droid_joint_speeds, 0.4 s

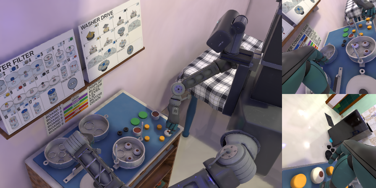R joints 26 66 -64 107 102 -49 -105, 353 -226 65, 23 14 -96, -46 89 2, 32, tips 15 15 124, 15 79 125, 7 44 74, -10 41 66. L joints 51 40 -46 79 86 -74 -50, 602 213 245, 0 0 -100, -29 96 0, 96, tips 15 12 123, 21 -106 124, 4 -106 125, -13 -107 122. Torso joints 456. Base. Camera 156 933 1390, 23 -69 -68, -93 -37 7

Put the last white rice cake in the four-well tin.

[-0.03, -0.07, -0.01, -0.09, -0.01, 0.02, -0.05, 0.67, 0.000, 0.000, 0.000, 0.000, 0.000, 0.000, 0.000, 0.000, 0.000, 0.000, 0.000, 0.000, 0.00, 0.00, 0.00, 0.00, 0.00, 0.00, 0.00, 0.00, 0.000, 0.000, 0.000, 0.000, 0.000, 0.000, 0.000, 0.000, 0.000, 0.000, 0.000, 0.000, 0.000, 0.000, 0.000, 0.000]
